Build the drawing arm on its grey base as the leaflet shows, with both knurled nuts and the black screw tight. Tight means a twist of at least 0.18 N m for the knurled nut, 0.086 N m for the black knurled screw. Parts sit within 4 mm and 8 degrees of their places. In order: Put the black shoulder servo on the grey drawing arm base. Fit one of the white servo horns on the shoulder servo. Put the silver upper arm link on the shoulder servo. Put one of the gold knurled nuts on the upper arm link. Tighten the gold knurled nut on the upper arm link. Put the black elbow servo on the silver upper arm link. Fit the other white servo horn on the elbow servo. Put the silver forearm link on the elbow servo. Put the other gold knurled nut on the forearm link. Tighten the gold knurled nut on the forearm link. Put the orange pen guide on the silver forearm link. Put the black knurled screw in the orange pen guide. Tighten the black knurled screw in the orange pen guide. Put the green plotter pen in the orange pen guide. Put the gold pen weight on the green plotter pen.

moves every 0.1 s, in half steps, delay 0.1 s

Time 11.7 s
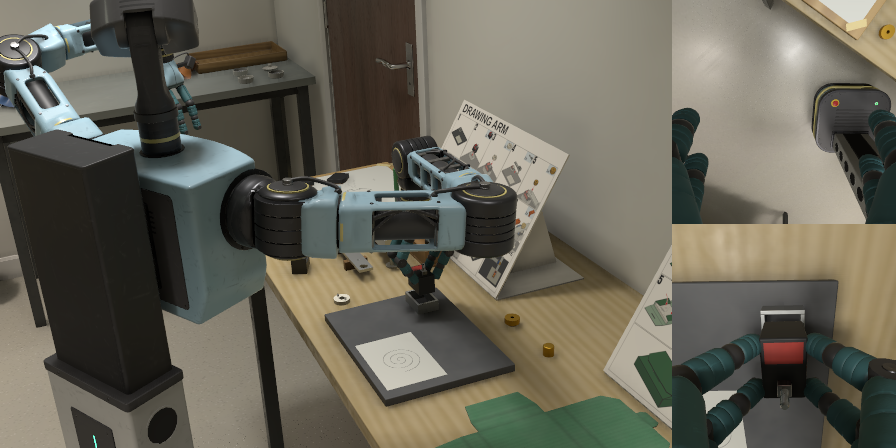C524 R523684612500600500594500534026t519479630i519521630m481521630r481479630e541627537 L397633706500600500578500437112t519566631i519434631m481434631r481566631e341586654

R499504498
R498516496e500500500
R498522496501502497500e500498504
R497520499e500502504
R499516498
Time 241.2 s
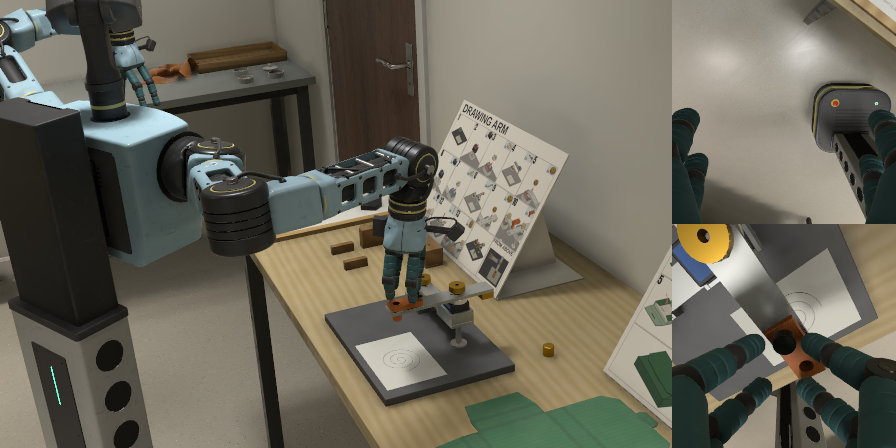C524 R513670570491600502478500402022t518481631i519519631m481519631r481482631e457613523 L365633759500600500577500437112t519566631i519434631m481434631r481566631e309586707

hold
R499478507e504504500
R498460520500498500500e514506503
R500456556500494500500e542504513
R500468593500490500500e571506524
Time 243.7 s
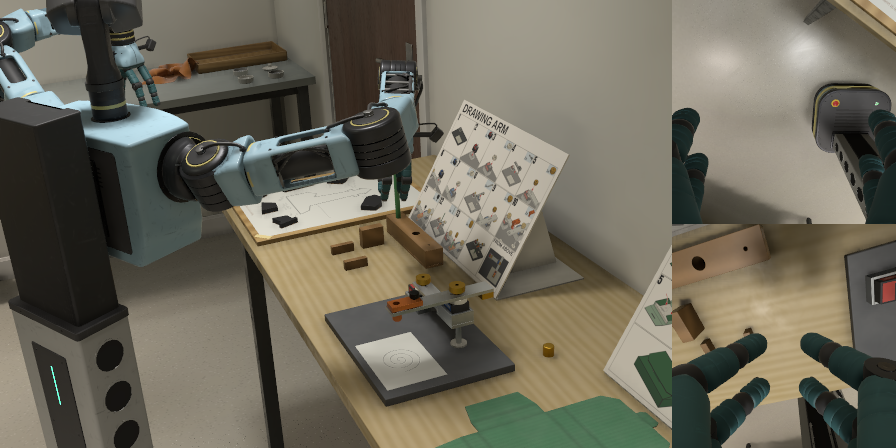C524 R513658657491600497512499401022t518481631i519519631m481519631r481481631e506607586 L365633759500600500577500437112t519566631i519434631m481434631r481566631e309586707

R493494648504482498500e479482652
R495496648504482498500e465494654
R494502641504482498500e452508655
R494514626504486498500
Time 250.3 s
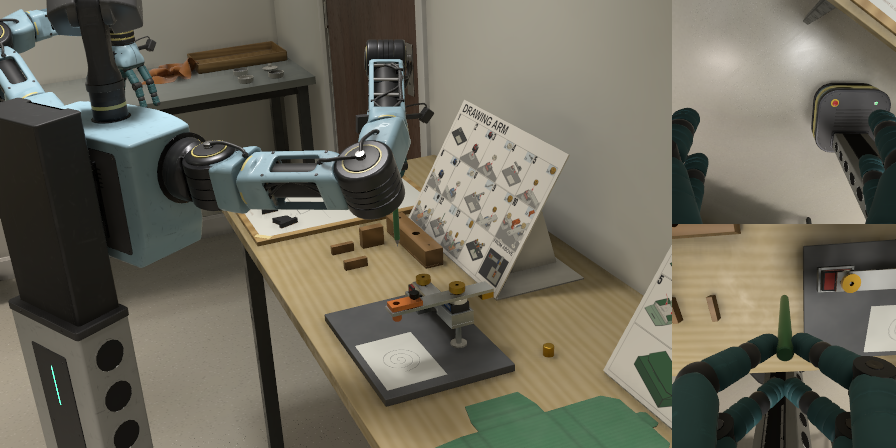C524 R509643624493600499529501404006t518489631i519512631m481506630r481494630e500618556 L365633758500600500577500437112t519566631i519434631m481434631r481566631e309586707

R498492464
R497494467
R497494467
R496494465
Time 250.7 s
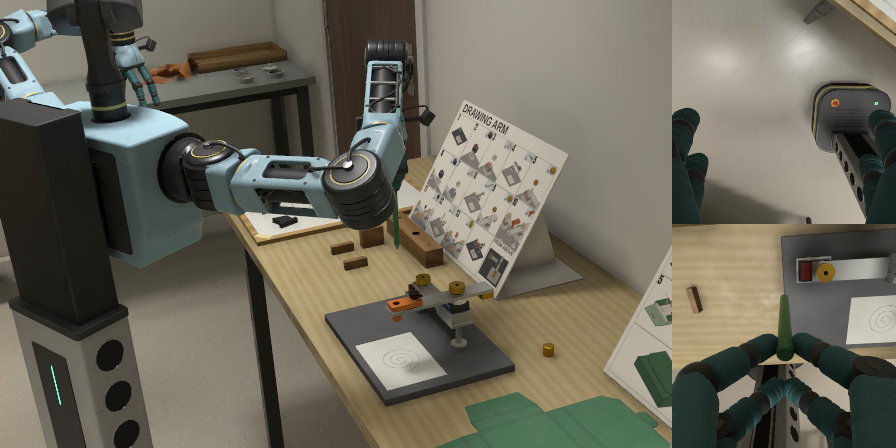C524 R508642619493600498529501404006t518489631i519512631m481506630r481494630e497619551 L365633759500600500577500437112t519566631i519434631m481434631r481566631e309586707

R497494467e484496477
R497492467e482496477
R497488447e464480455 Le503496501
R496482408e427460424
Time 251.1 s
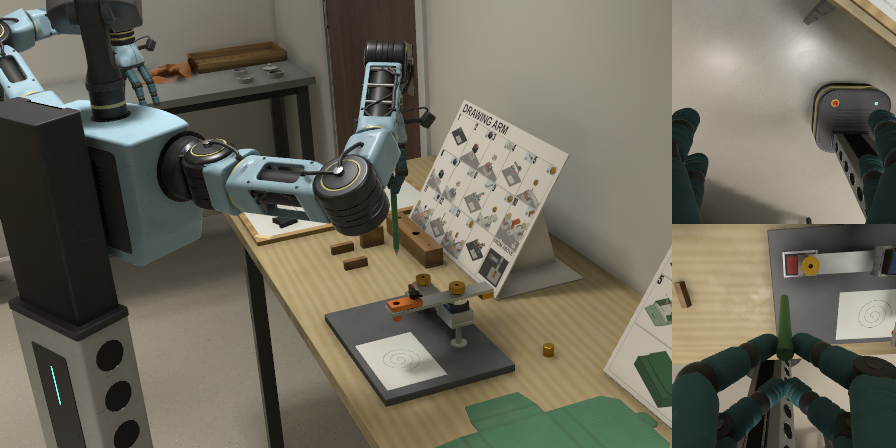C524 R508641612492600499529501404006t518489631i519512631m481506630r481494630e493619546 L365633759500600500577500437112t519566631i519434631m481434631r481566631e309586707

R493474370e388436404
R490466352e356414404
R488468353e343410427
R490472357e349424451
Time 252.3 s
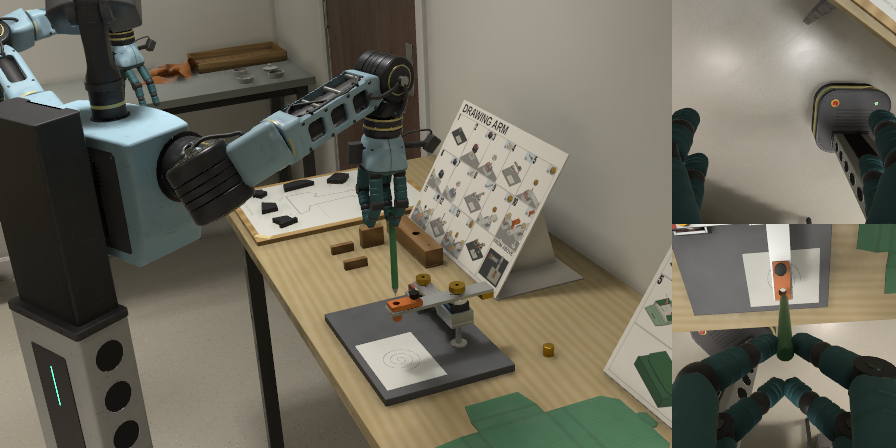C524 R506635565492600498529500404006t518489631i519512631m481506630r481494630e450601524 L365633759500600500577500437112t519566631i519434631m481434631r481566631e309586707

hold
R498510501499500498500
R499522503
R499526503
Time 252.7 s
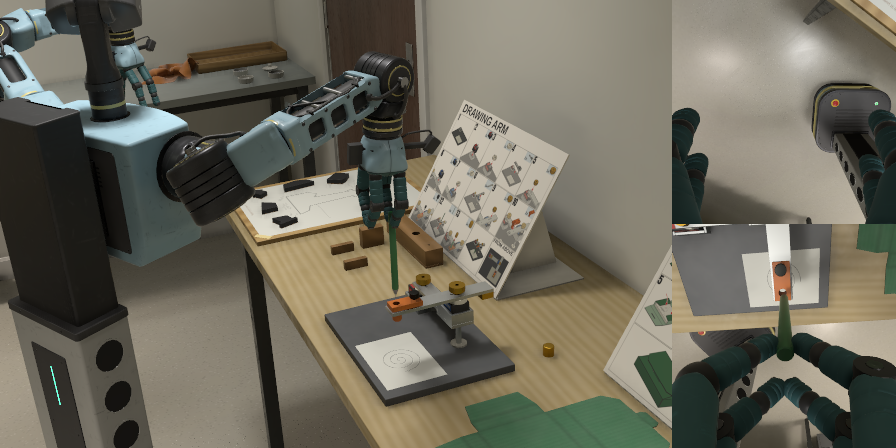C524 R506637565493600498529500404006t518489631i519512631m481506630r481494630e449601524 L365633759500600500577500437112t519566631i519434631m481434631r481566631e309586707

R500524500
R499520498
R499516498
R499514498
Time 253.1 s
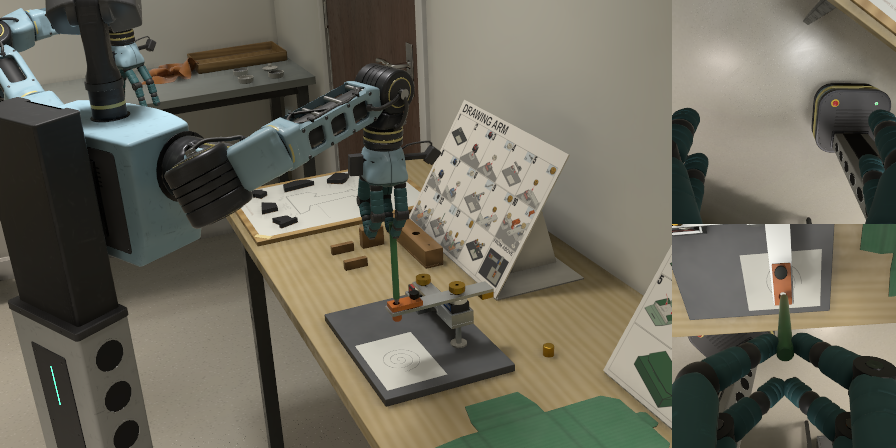C524 R506641565493600497529500404006t518489631i519512631m481506630r481494630e449602523 L365633759500600500577500437112t519566631i519434631m481434631r481566631e309586707

R500514500
R498514501
R497512499
R499508498
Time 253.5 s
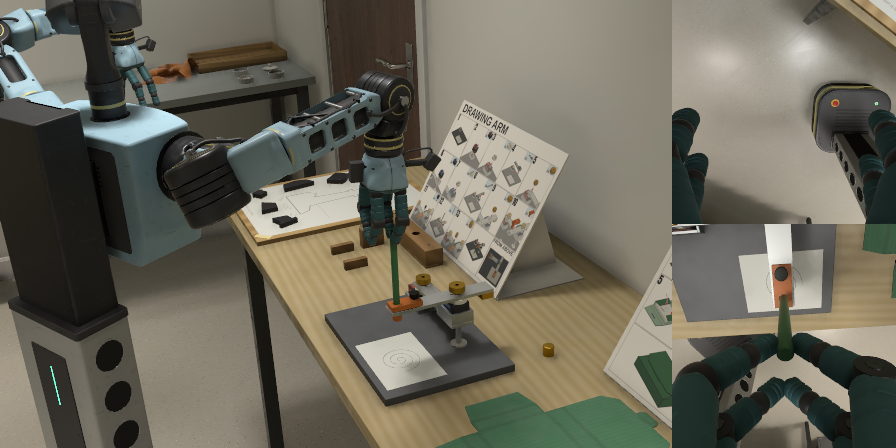C524 R506643565493600497529500404006t518489631i519512631m481506630r481494630e448602523 L365633759500600500577500437112t519566631i519434631m481434631r481566631e309586707

hold
hold
hold
hold
hold
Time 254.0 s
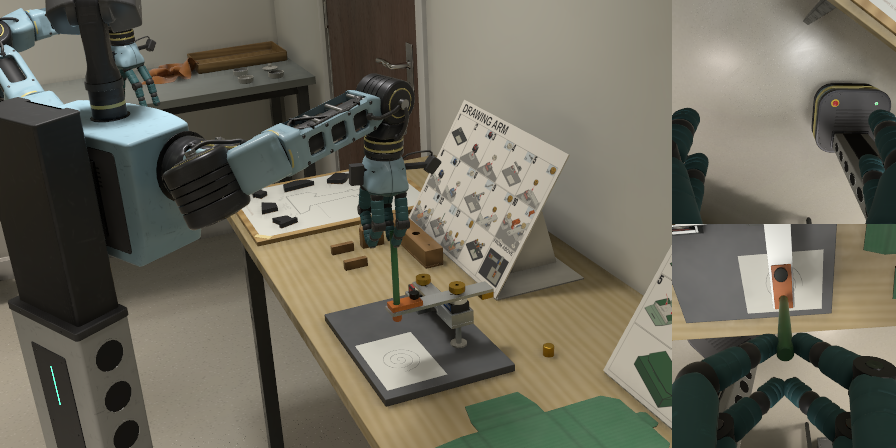C524 R506644565493600497529500404006t518489631i519512631m481506630r481494630e448603523 L365633759500600500577500437112t519566631i519434631m481434631r481566631e309586707

R498500501
hold
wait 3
R497524499
R497548499
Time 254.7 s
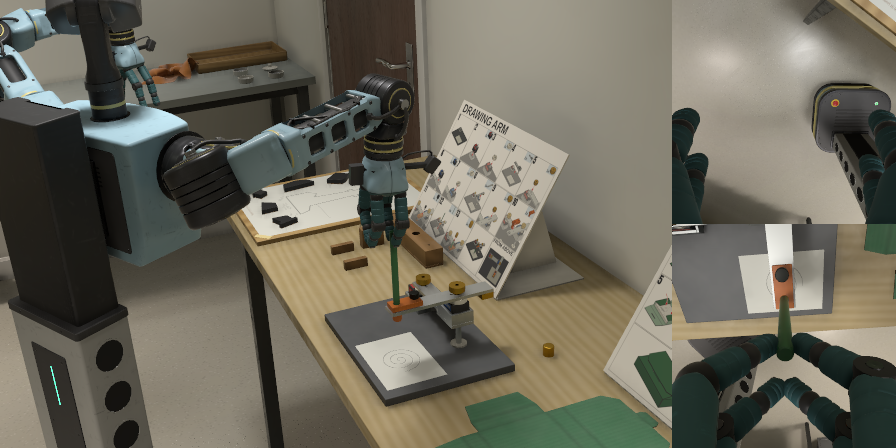C524 R505646565493600497529500404006t518489631i519512631m481506630r481494630e448603523 L365633759500600500577500437112t519566631i519434631m481434631r481566631e309586707

R499564498
R499566498e496514495
R499568498
R497564499
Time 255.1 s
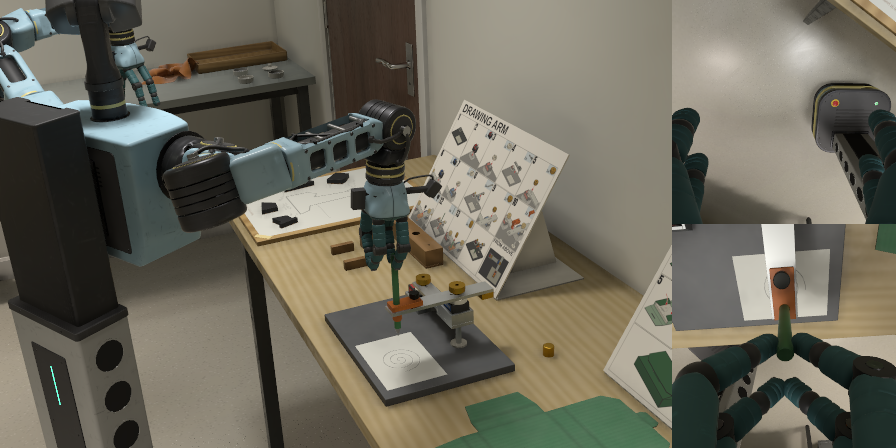C524 R506657565492600497529500404006t518489631i519512631m481506630r481494630e448605523 L365633759500600500577500437112t519566631i519434631m481434631r481566631e309586707

R497544499
hold
hold
hold
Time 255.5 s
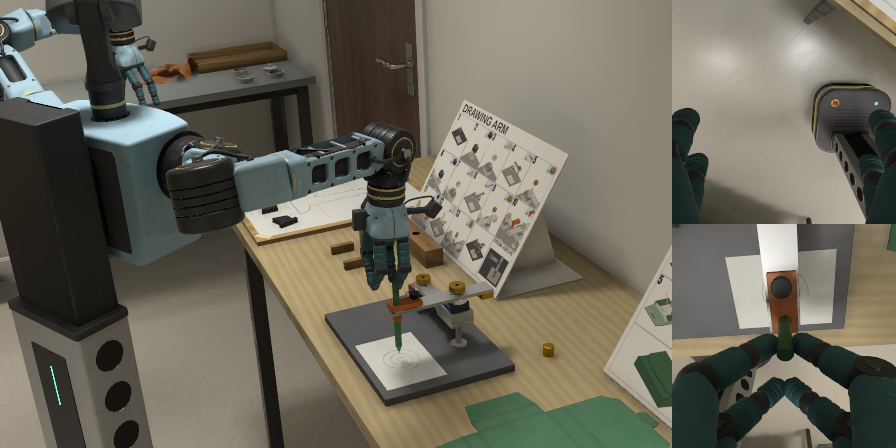C524 R505663565493600497529500404006t518489631i519512631m481506630r481494630e447605522 L365633759500600500577500437112t519566631i519434631m481434631r481566631e309586707

R500504500
R500510500
R500514500
R500516500
hold
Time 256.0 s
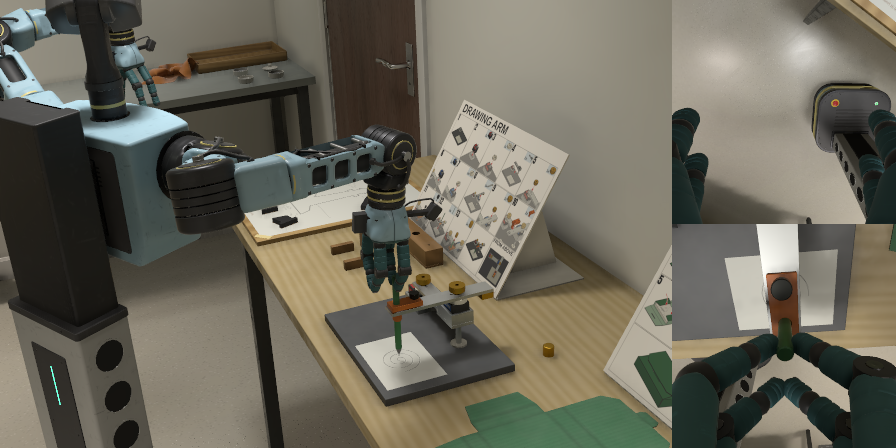C524 R506664566493600498529500404006t518489631i519512631m481506630r481494630e448605522 L365633759500600500577500437112t519566631i519434631m481434631r481566631e309586707

R499506498
hold
hold
hold
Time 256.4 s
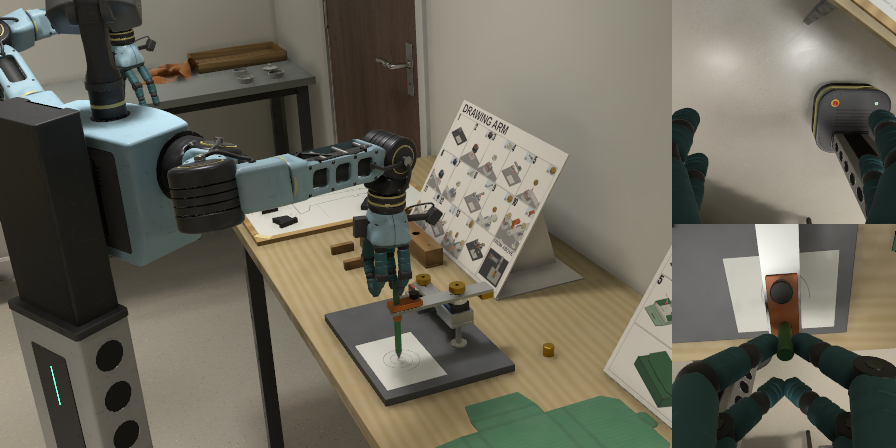C524 R506666565493600497529500404006t518489631i519512631m481506630r481494630e448605522 L365633759500600500577500437112t519566631i519434631m481434631r481566631e309586707

hold
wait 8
Rt500504499i500493498m500495498r500505498
Rt500501499i500497499m500498499r500502499
Rt500499500i500501500m500501500r500499500
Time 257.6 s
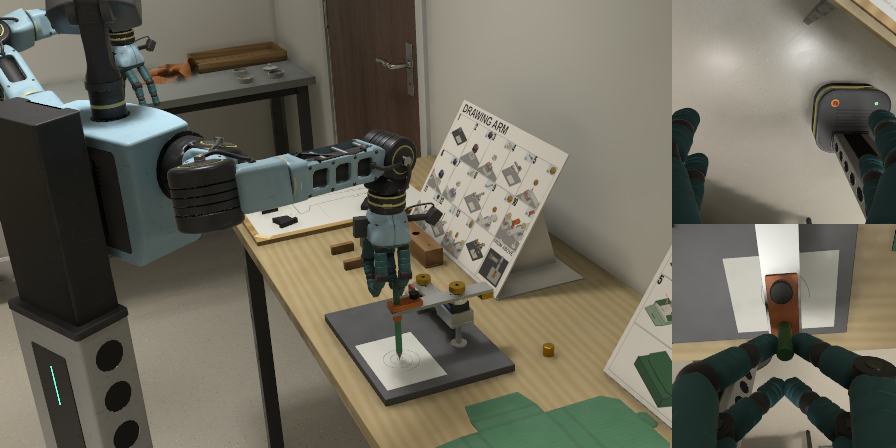C524 R506666565493600497529500404007t518489631i519513631m481507631r481494631e448605522 L365633759500600500577500437112t519566631i519434631m481434631r481566631e309586707

Rt500497500i500503500m500503500r500497500
Rt500495500i500505500m500505500r500495500
Rt500493500i500507500m500509500r500490500
Rt500496500i500503500m500508500
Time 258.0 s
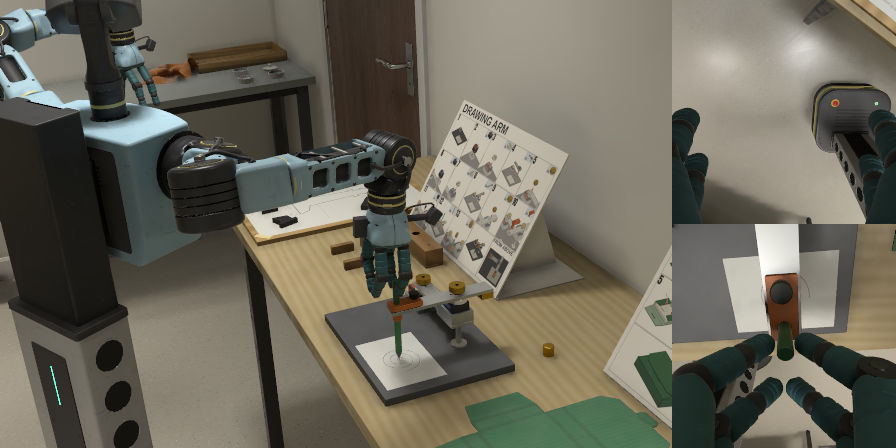C524 R506666565493600497529500404017t518484631i519517631m481511631r481489631e448605522 L365633759500600500577500437112t519566631i519434631m481434631r481566631e309586707

Rm500506500
hold
hold
R499476498t500496500i500504499m500505500r500495500
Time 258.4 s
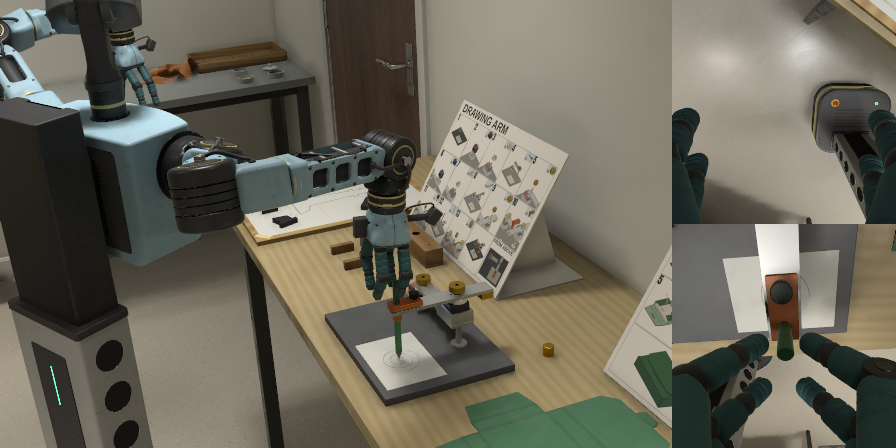C524 R506666565493600497529500404020t518482631i519518631m481517631r481483631e448605522 L365633759500600500577500437112t519566631i519434631m481434631r481566631e309586707

R504456498
R524446501i500503500
R554452504
R593466504e586504518
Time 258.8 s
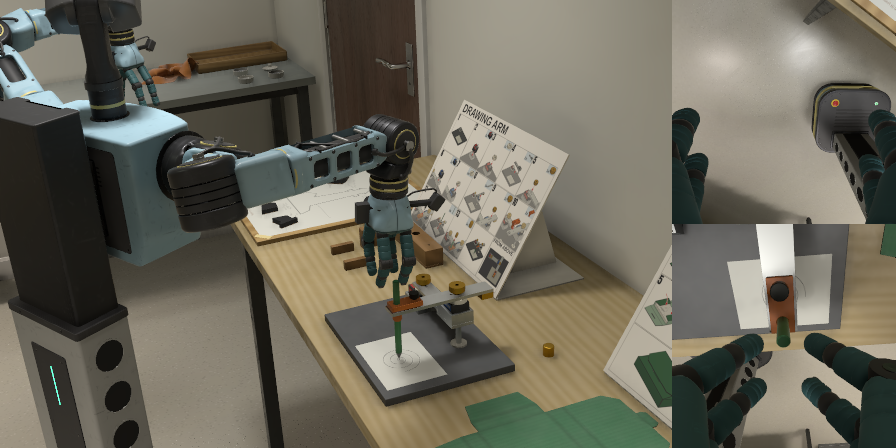C524 R511656566493600498529500404027t518478631i519522631m481522631r481478631e451604523 L364633759500600500577500437112t519566631i519434631m481434631r481566631e309586707

R622482505e607512529
R637508501
R637532496
R632554488499500498500
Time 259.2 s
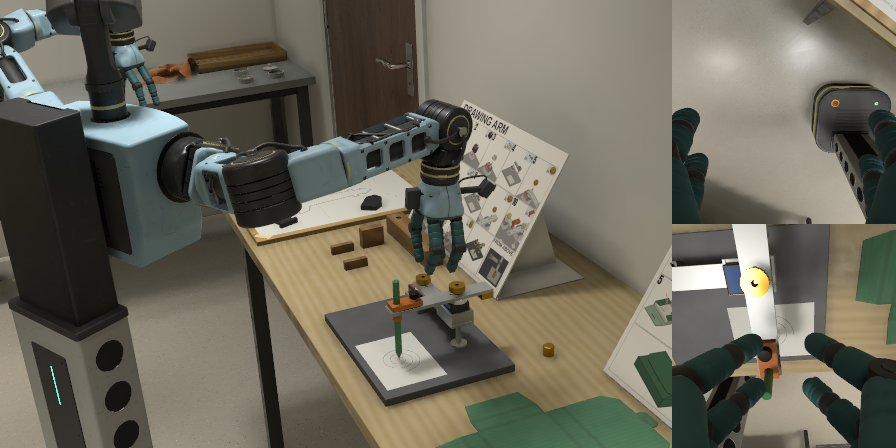C524 R536658566491600498529501404027t518478631i519522631m481522631r481478631e471607529 L365633759500600500577500437112t519566631i519434631m481434631r481566631e309586707

R624570485
R618582487
R612592492
R600602506
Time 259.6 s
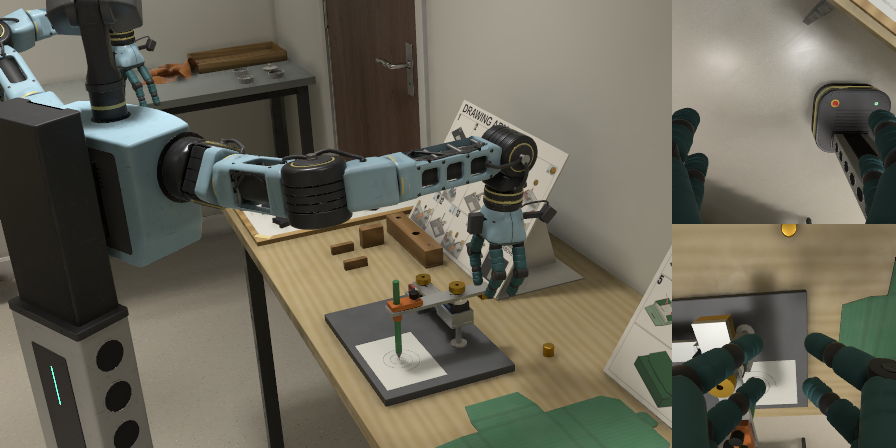C524 R557673564490600499528501404027t518478631i519522631m481522631r481478631e487614540 L365633759500600500577500437112t519566631i519434631m481434631r481566631e309586707

R586608518
R562604524
R540592522
R519560514
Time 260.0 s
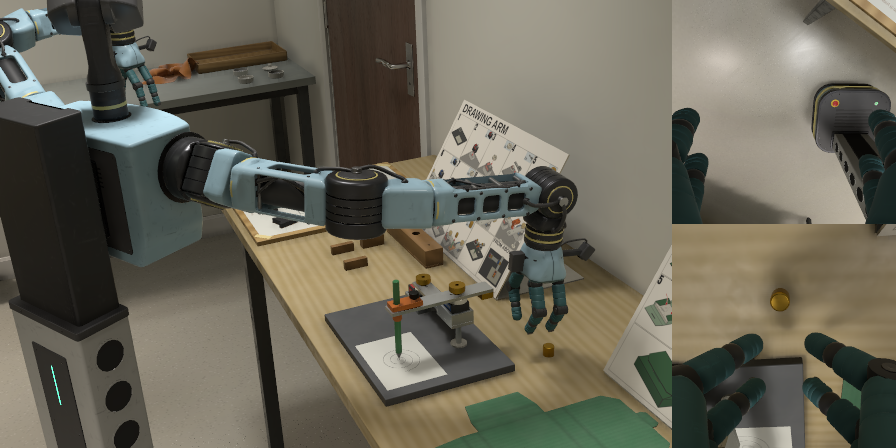C524 R568691568491600498528501404027t518478631i519522631m481522631r481478631e498625552 L365633759500600500577500437112t519566631i519434631m481434631r481566631e309586707

R507528506
hold
hold
hold
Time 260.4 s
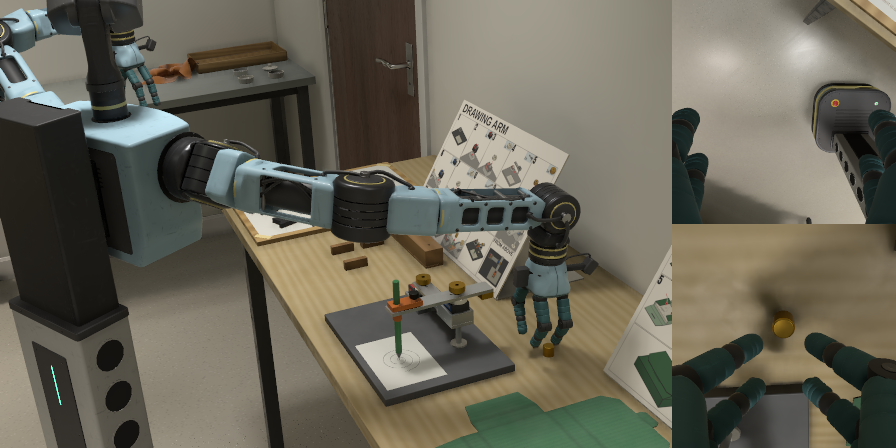C524 R568693569492600498529500404027t518478631i519522631m481522631r481478631e499626554 L365633759500600500577500437112t519566631i519434631m481434631r481566631e309586707

R500518500500500500500
R500534500
R498542501
R497534499
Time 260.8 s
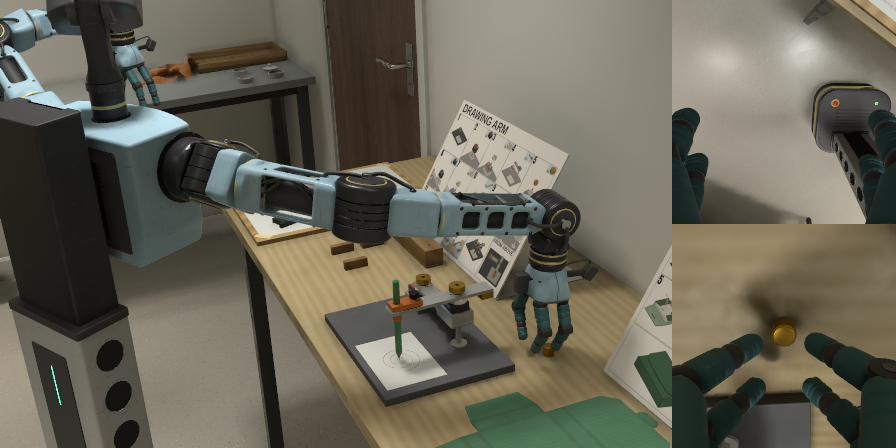C524 R568698569492600498528500404027t518478631i519522631m481522631r481478631e499628555 L365633759500600500577500437112t519566631i519434631m481434631r481566631e309586707

R497520499
hold
hold
Rt500504500i500495500m500496500r500504500
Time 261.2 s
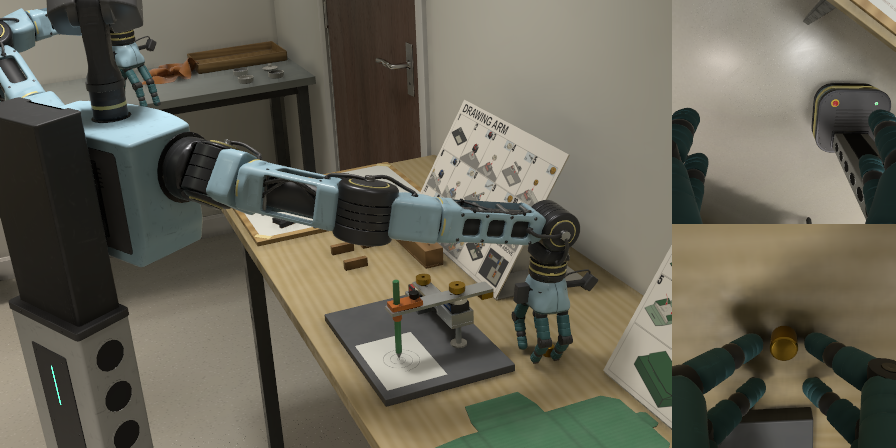C524 R568701569492600498529500404027t518478631i519522631m481522631r481478631e499628556 L365633759500600500577500437112t519566631i519434631m481434631r481566631e309586707

hold
Rt500504500i500495500m500496500r500504500
Rt500504500i500495500m500496500r500504500
Rt500504500i500495500m500496500r500504500
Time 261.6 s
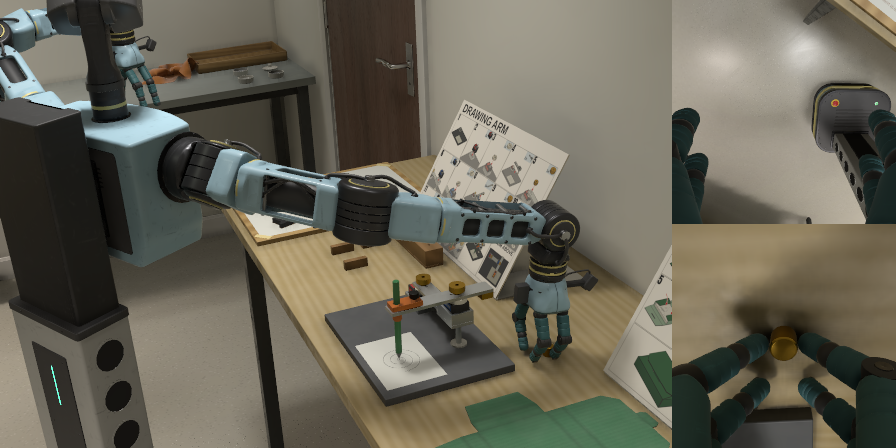C524 R568701569492600498529500404017t518483631i519516631m481517631r481483631e499628556 L365633759500600500577500437112t519566631i519434631m481434631r481566631e309586707

Rt500504500m500496500r500504500
Rt500502499i500496498m500498499r500502499
R497500499t500505498i500491497m500494498r500506498
Ri500491496
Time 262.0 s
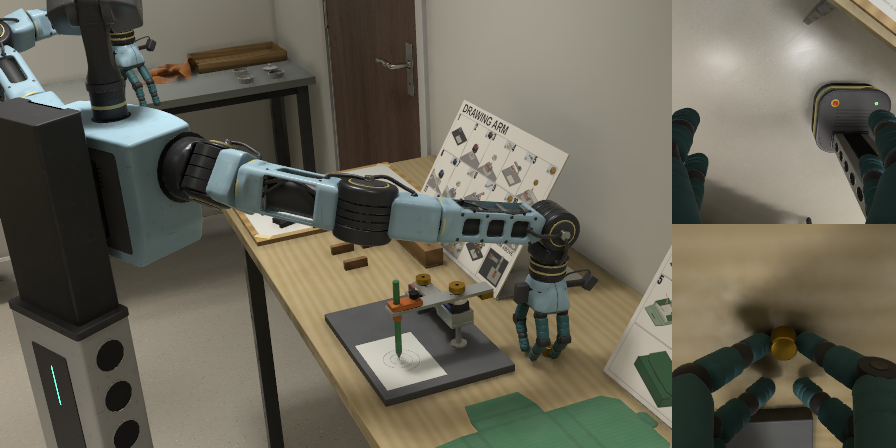C524 R568701569492600498529500404014t518484631i519515631m481512630r481488630e499628556 L365633759500600500577500437112t519566631i519434631m481434631r481566631e309586707

Rt500506498i500490496m500495498r500506498
Ri500491497
hold
Rm500499500
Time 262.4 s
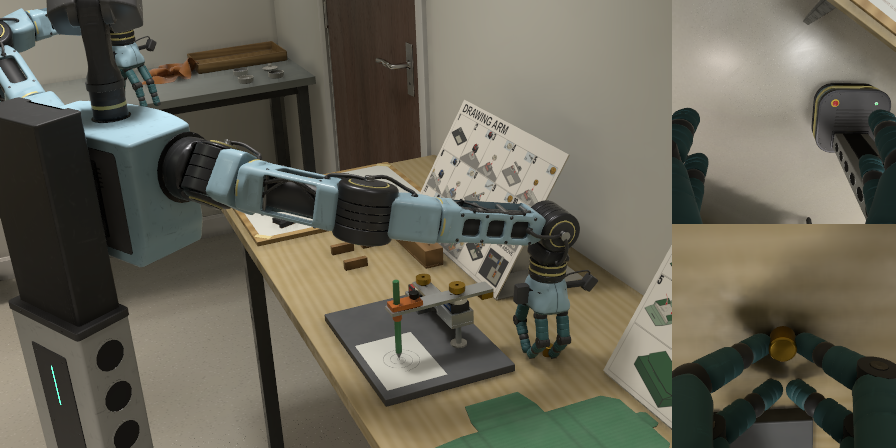C524 R568701569492600498529500404014t518484631i519515631m481509628r481492628e499628556 L365633759500600500577500437112t519566631i519434631m481434631r481566631e309586707

hold
R497492499
R497468499
R492436497
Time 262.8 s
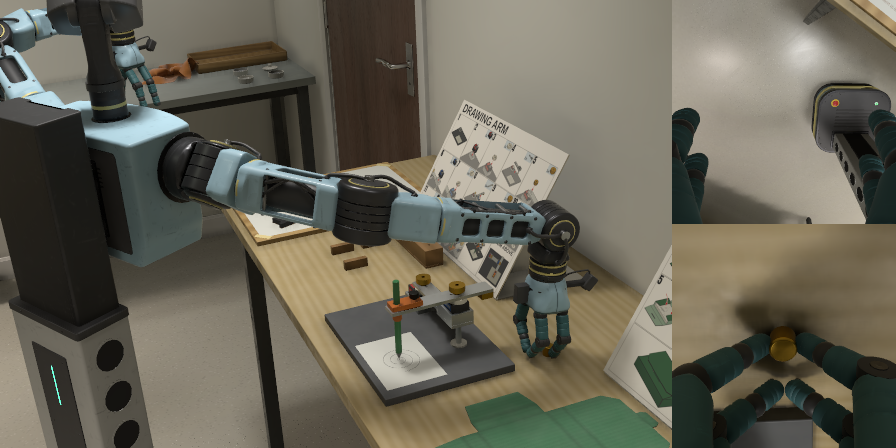C524 R568699568492600498528500404014t518485631i519515631m481508628r481492628e499628555 L365633759500600500577500437112t519566631i519434631m481434631r481566631e309586707

R476402490
R457380479
R428378467500502500500
R403386465e419432417
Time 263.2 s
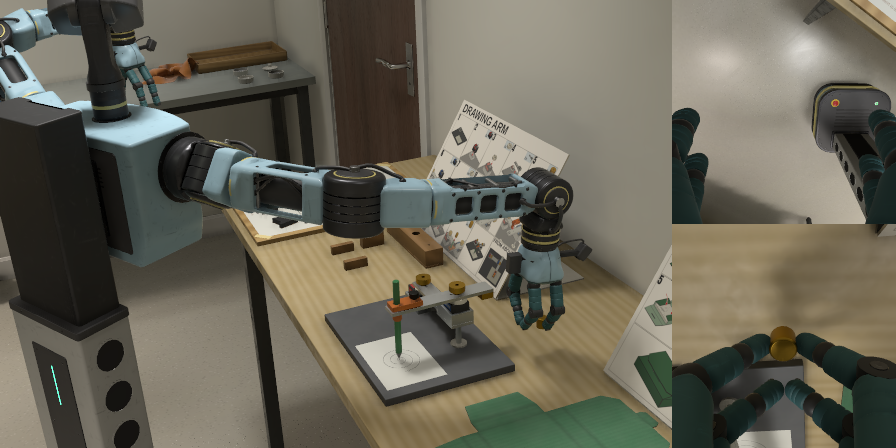C524 R560678565493600497528499404014t518485631i519515631m481508628r481492628e493618545 L365633759500600500577500437112t519566631i519434631m481434631r481566631e309586707

R379400475e405436418
R365412489502502504500e398446428
R357422501
R355428507
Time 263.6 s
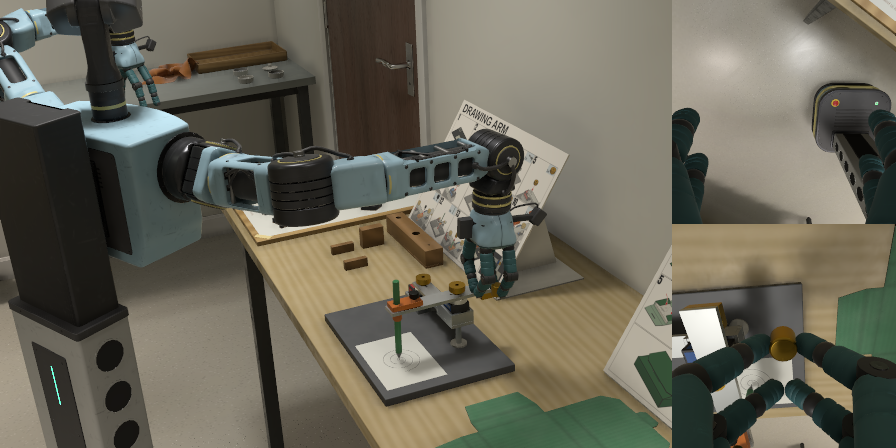C524 R540664563494600497527499404014t518485631i519515631m481508628r481492628e474607531 L365633759500600500577500437112t519566631i519434631m481434631r481566631e309586707

R352432510502502504500
R355438511
R368454510502504506500
R389472510e419500482
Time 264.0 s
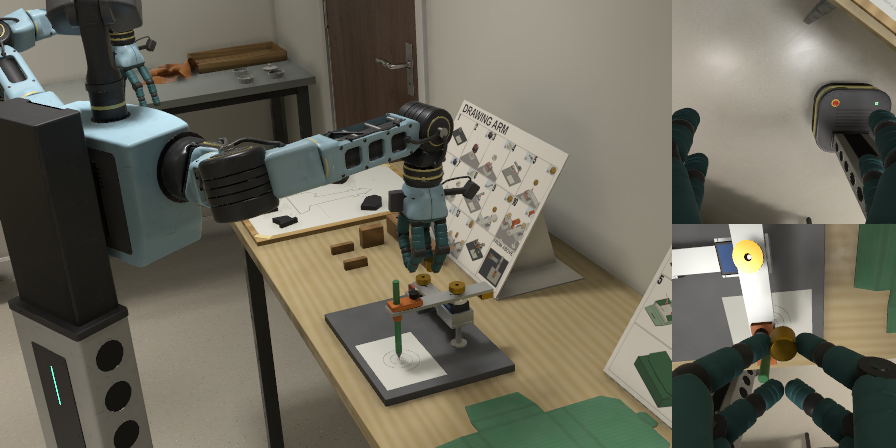C524 R515653565494600497526499404014t518485631i519515631m481508628r481492628e454602524 L365633759500600500577500437112t519566631i519434631m481434631r481566631e309586707

R429488506
R467496503
hold
hold
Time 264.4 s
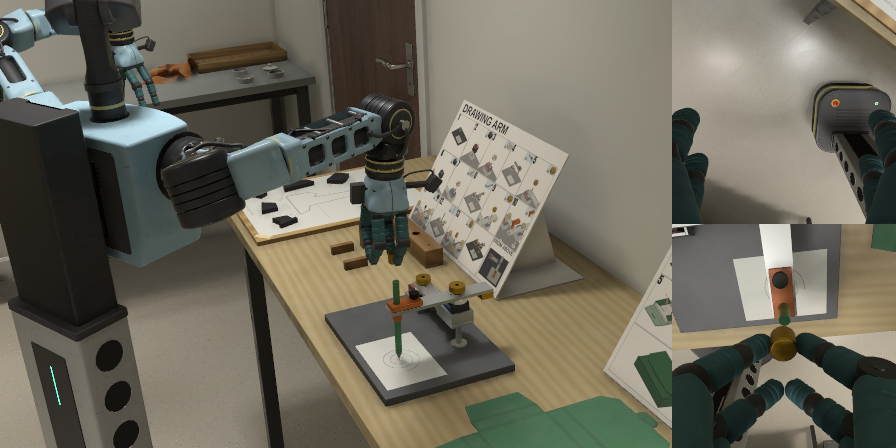C524 R506652565493600498526500403014t518485631i519515631m481508628r481492628e447603523 L365633759500600500577500437112t519566631i519434631m481434631r481566631e309586707

R499500498
R497502499
R499514498
R499528498
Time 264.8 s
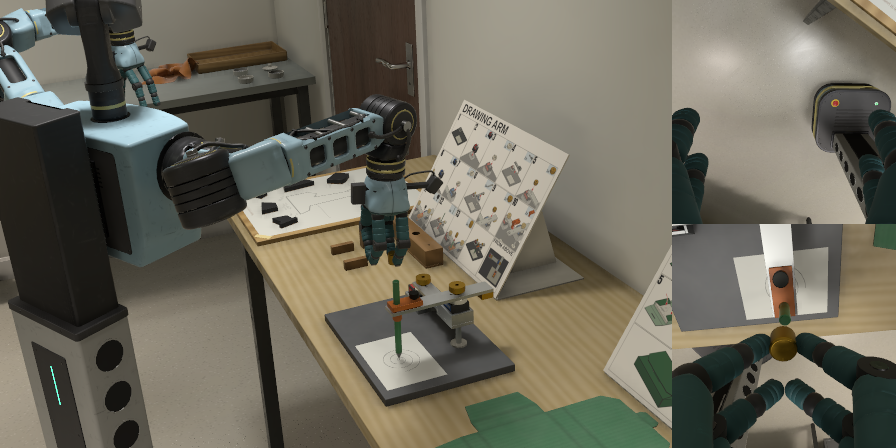C524 R506653565492600498526500403014t518485631i519515631m481508628r481492628e447603523 L365633759500600500577500437112t519566631i519434631m481434631r481566631e309586707

R501536497
R501534497
R499526498
R499518498
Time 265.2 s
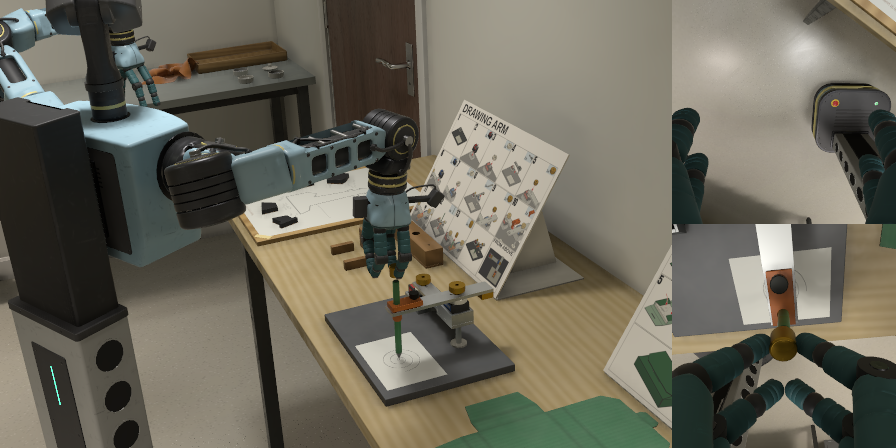C524 R506659565492600498526500403014t518485631i519515631m481508628r481492628e448603523 L365633759500600500577500437112t519566631i519434631m481434631r481566631e309586707

R497514499
R500510500
R500506500
hold
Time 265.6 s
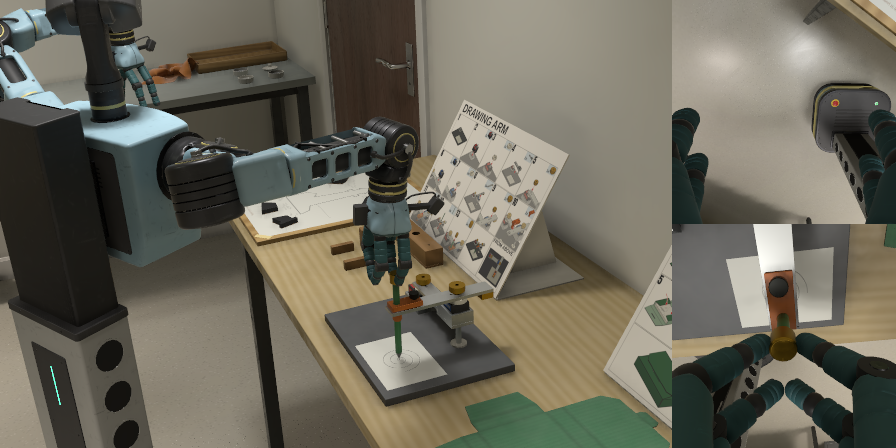C524 R506661565492600498526500403014t518485631i519515631m481508628r481492628e448603523 L365633759500600500577500437112t519566631i519434631m481434631r481566631e309586707

hold
hold
R497508499
R497516499
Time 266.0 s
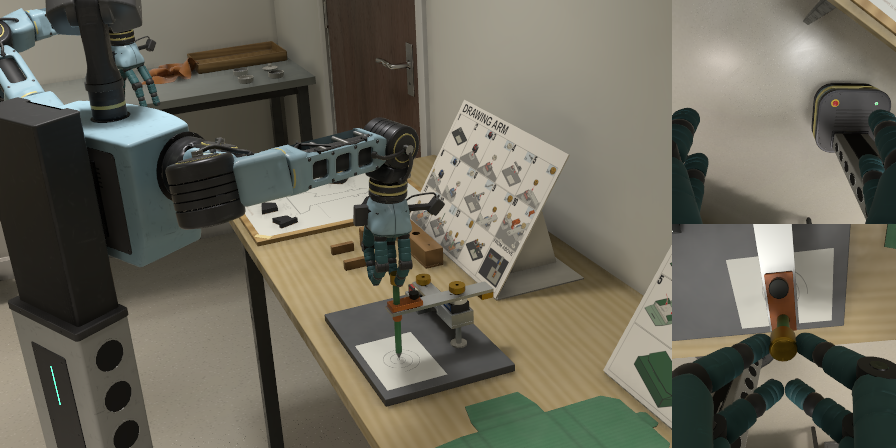C524 R506662565492600498526500403014t518485631i519515631m481508628r481492628e448603523 L365633759500600500577500437112t519566631i519434631m481434631r481566631e309586707

R499516498
R499508498
hold
hold
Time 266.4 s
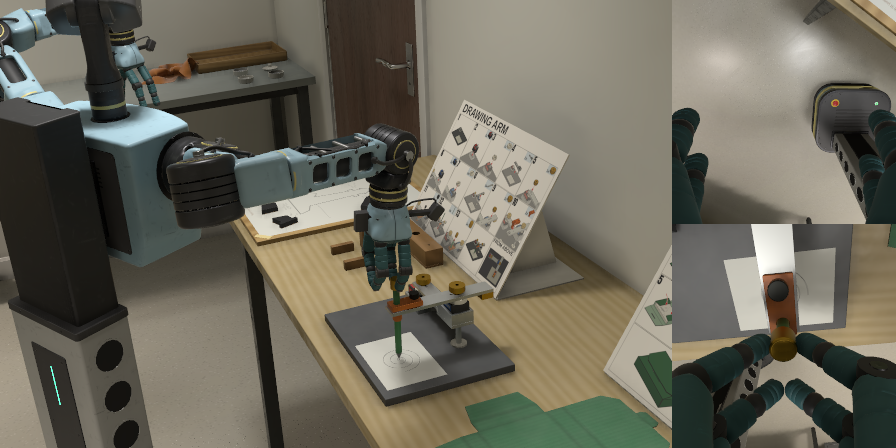C524 R506663565492600498526500403014t518485631i519515631m481508628r481492628e448604523 L365633759500600500577500437112t519566631i519434631m481434631r481566631e309586707

Rt500503499i500495498
Rt499500500i500499500
Rt500498500i500502500m500502500r500498500
Rt500496500i500504500m500505500r500495500
Rt501496500i500505500
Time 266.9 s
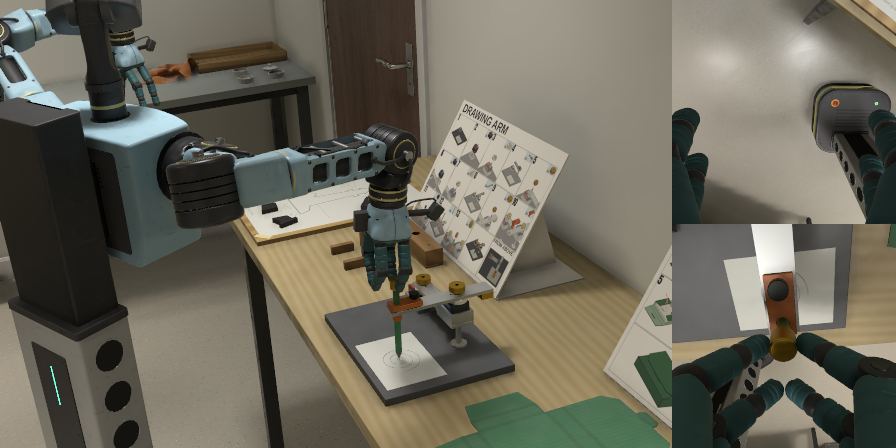C524 R506663565492600498526500403018t518482631i519517631m481510628r481491628e448604523 L365633759500600500577500437112t519566631i519434631m481434631r481566631e309586707

Rm500506501r500494501
Rm500506502r500493502
Rm500507502r500493502
Rr500494502
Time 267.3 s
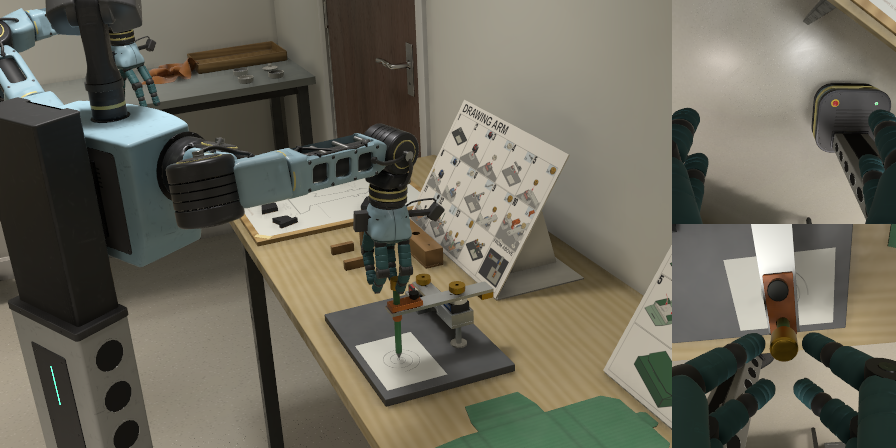C524 R506663565492600498526500403025t519480631i519521631m481517630r481483630e448604523 L365633759500600500577500437112t519566631i519434631m481434631r481566631e309586707

Rm500504501
hold
hold
R500476500r500499500
R500454506
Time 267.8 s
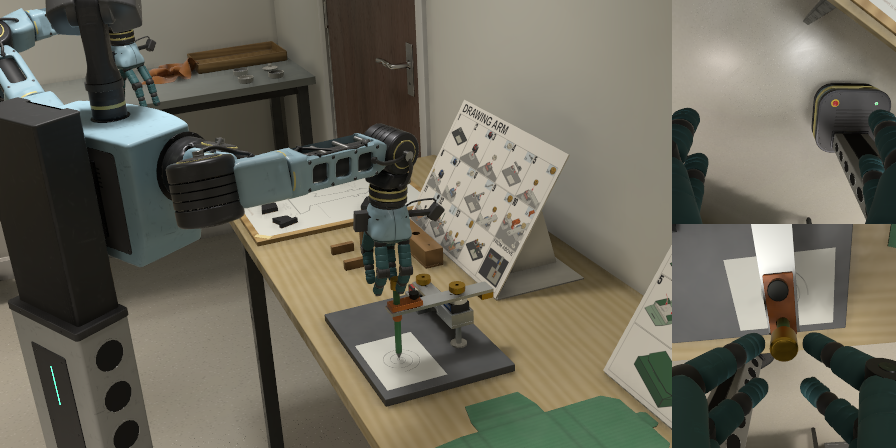C524 R506662565492600498526500403025t519480631i519521631m481520631r481480631e448603523 L365633759500600500577500437112t519566631i519434631m481434631r481566631e309586707

R509448537499498498500e533498506
R516458574499492498500e566502511
R525472611502480495500e598508522
R532480634503470492500e615512532
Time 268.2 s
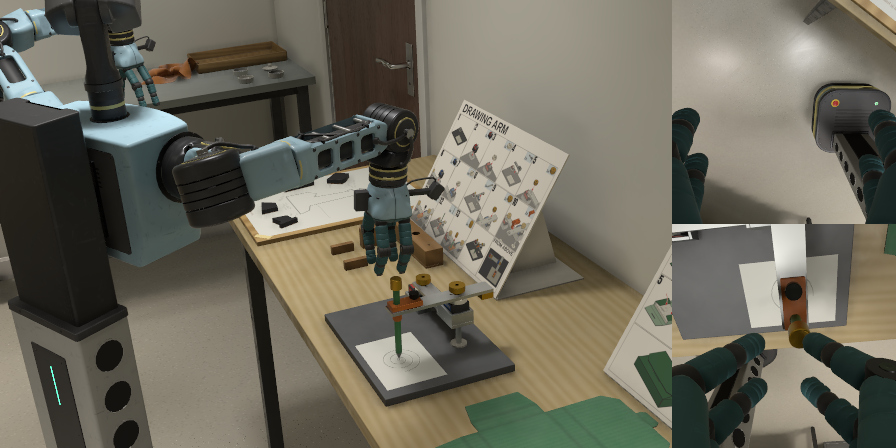C524 R509654576494600497530499405025t519480631i519521631m481520631r481479631e457603525 L365633759500600500577500437112t519566631i519434631m481434631r481566631e309586707

R533480645504468490500e631524549
R533478645505472491500
R529488631506480493500
R523500607505486496500
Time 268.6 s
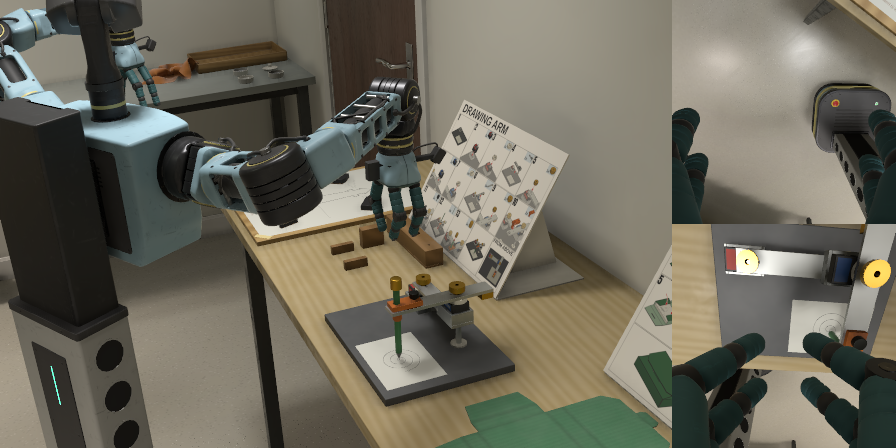C524 R515651601499600498546499411025t519480631i519521631m481520631r481479631e481609535 L365633759500600500577500437112t519566631i519434631m481434631r481566631e309586707

R513506568
hold
hold
hold
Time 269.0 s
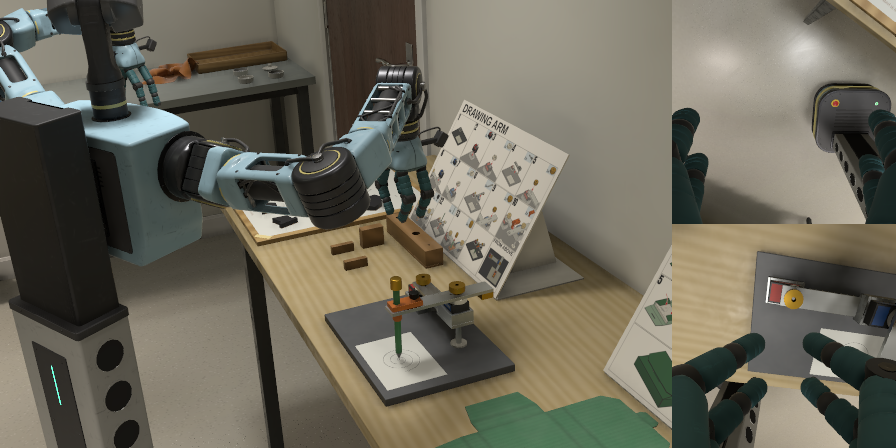C524 R517652610500600499549499413025t519480631i519521631m481520631r481479631e488613541 L365633759500600500577500437112t519566631i519434631m481434631r481566631e309586707

hold
hold
hold
hold
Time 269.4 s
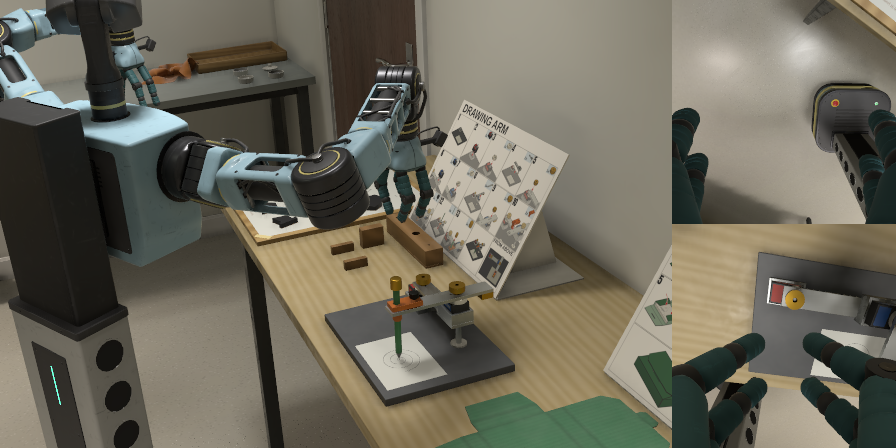C524 R517652610500600499549500413025t519480631i519521631m481520631r481479631e488613541 L365633759500600500577500437112t519566631i519434631m481434631r481566631e309586707

hold
hold
hold
hold
